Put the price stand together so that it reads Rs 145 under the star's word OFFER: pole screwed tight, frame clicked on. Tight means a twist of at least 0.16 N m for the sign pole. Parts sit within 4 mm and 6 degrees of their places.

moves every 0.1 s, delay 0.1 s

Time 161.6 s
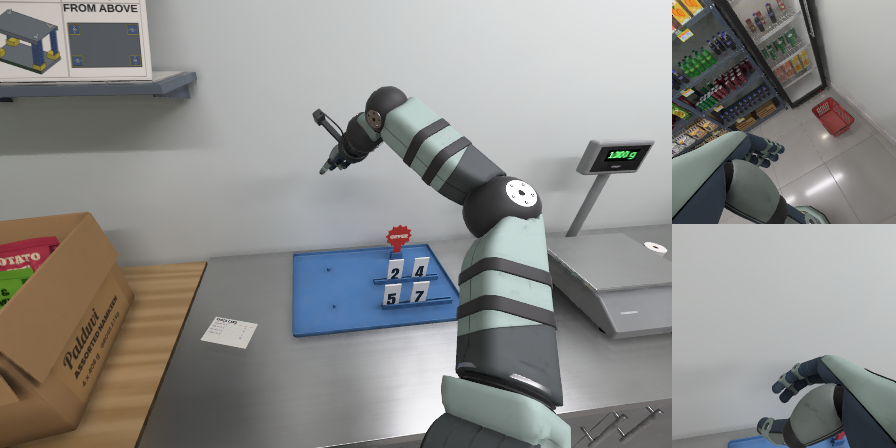C533 R492567418438573529544502590027t512520605i520559605m505559605r491534555e556550333 L389530167470593521471470591081t513510603i518411604m503411605r489410602e446513218 E453533

B471451473
B474456476
B477462479
B481468482
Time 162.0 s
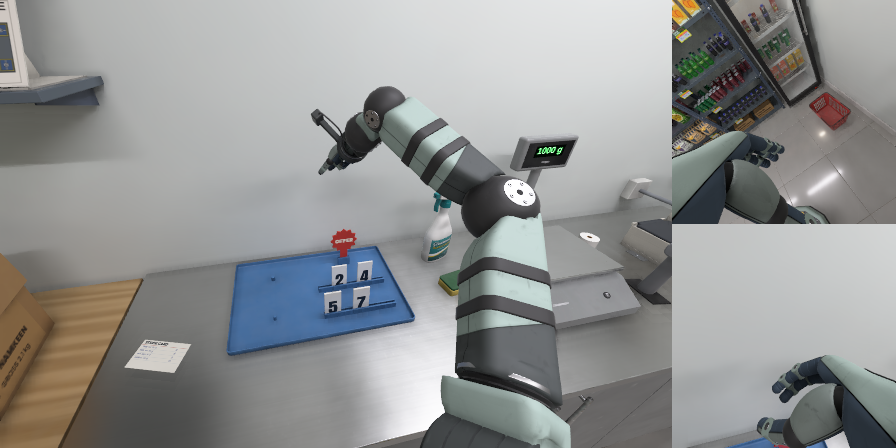C533 R491567418438573529544502590027t512520605i520559605m505559605r491534555e553550333 L388531167470593521471470591081t513510603i518411604m503411605r489410602e444513217 E453533

B486476486
B491484492
B496493496
hold
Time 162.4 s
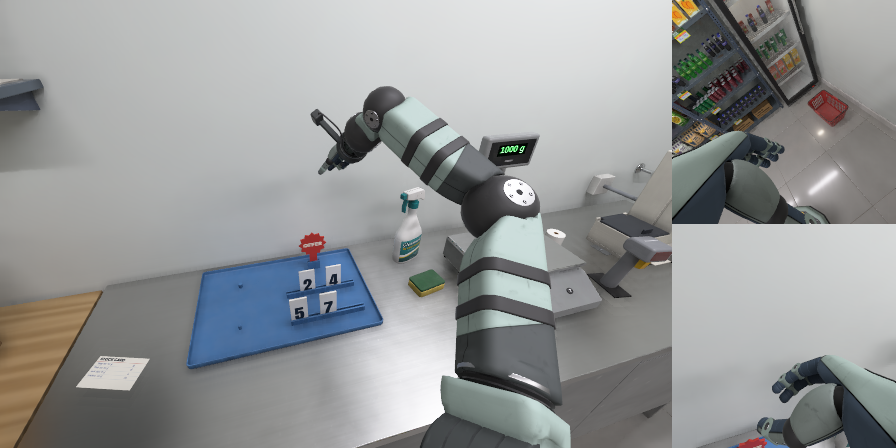C533 R490567418438573529544502590027t512520605i520559605m505559605r491534555e549550333 L388530167470593521471470591081t513510603i518411604m503411605r489410602e441513216 E453533

hold
hold
hold
hold
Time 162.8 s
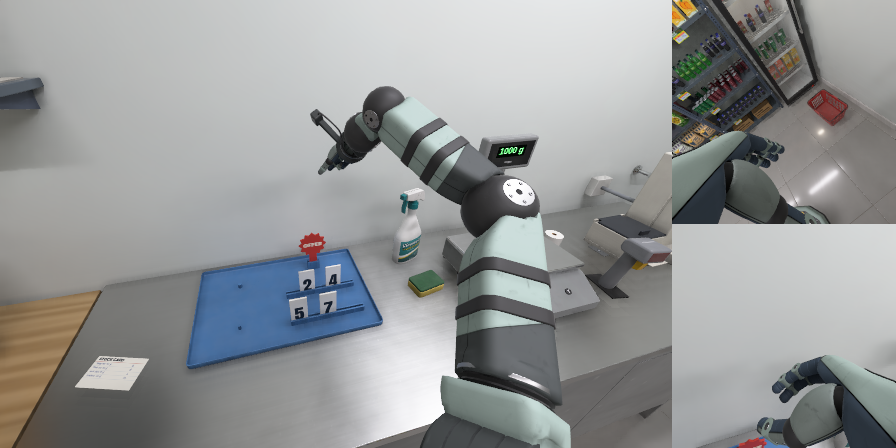C533 R491567418438573529544501590027t512520605i520559605m505559605r491534555e553550334 L388531167471593521471470591081t513510603i518411604m503411605r489410602e444513217 E453533

hold
hold
hold
hold
